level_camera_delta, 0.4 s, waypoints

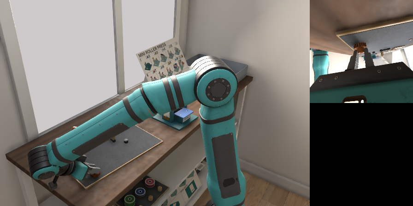R -211 702 791, 51 63 59, -76 0 65, 18. Camera 740, 1 47 88, 100 -2 0

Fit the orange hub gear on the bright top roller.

R590433613475499522482
